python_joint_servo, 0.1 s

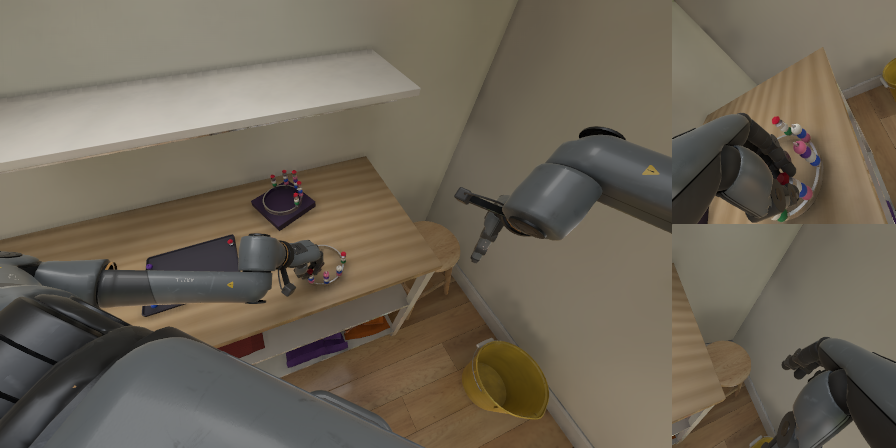R joints 70 71 -65 118 -125 81 -98, 520 -144 1074, 0 0 -100, 96 -28 0, 96, tips 17 -13 122, 29 106 123, 6 107 125, -18 107 121. L joints 0 74 -50 127 12 -37 50, 413 219 861, 0 1 -100, -90 43 1, 7, tips 17 -35 123, 25 -59 124, 6 -57 124, -13 -41 60. Torso joints 751. Camera 120 28 1499, 58 23 -78, 36 -93 0
right.servo_j([1.222, 1.232, -1.142, 2.068, -2.184, 1.416, -1.703])
right.gripper.move(0.096)
right.move_thumb(0.017, -0.013, 0.122)
right.move_index(0.029, 0.106, 0.123)
right.move_middle(0.006, 0.107, 0.125)
right.move_ring(-0.018, 0.107, 0.121)
left.servo_j([-0.004, 1.283, -0.872, 2.217, 0.204, -0.645, 0.877])
left.gripper.move(0.007)
left.move_thumb(0.017, -0.035, 0.123)
left.move_index(0.025, -0.059, 0.124)
left.move_middle(0.006, -0.057, 0.124)
left.move_ring(-0.013, -0.041, 0.060)
torso.move(0.751)

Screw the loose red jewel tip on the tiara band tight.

right.servo_j([1.222, 1.232, -1.141, 2.067, -2.183, 1.416, -1.704])
left.servo_j([0.189, 1.409, -1.038, 2.197, 0.476, -0.433, 0.562])
left.gripper.move(0.000)
left.move_thumb(0.017, -0.040, 0.122)
left.move_index(0.025, -0.056, 0.124)
left.move_middle(0.006, -0.056, 0.124)
